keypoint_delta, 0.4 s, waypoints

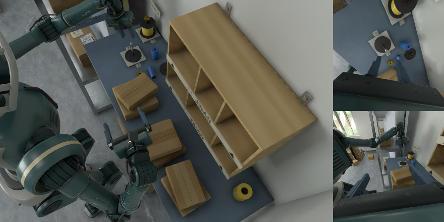R -121 764 345, -37 23 90, 90 -16 41, 110. L -151 884 811, 23 97 0, 95 -23 -23, 40. Base. Camera 1053, 2 90 44, 100 -2 0

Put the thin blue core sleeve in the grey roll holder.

R500500500 L500500499500499501500499501 B494504397
